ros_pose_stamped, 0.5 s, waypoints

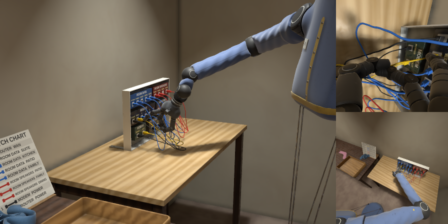R 721 -658 948, 50 -26 -83, 73 -39 56, 25, tips 0 -15 159, 15 90 178, -15 -26 154. Base. Camera 765 1569 1573, -4 -97 -23, -100 4 0
pose: {position: {x: 0.7212, y: -0.6576, z: 0.9483}, orientation: {x: 0.821, y: 0.489, z: 0.153, w: 0.251}}
gripper: {position: 0.0248}
thumb: {thumb_x: 0.0000, thumb_y: -0.0150, thumb_z: 0.1590}
index: {index_x: 0.0152, index_y: 0.0905, index_z: 0.1778}
middle: {middle_x: -0.0152, middle_y: -0.0260, middle_z: 0.1544}
base: {forward: 0.0000, left: 0.0000, turn_left: 0.000}

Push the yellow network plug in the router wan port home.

pose: {position: {x: 0.7281, y: -0.6615, z: 0.9486}, orientation: {x: 0.820, y: 0.491, z: 0.154, w: 0.250}}
gripper: {position: 0.0449}
thumb: {thumb_x: 0.0000, thumb_y: -0.0342, thumb_z: 0.1673}
index: {index_x: 0.0152, index_y: 0.0909, index_z: 0.1775}
middle: {middle_x: -0.0152, middle_y: -0.0239, middle_z: 0.1498}
base: {forward: 0.0000, left: 0.0002, turn_left: 0.000}
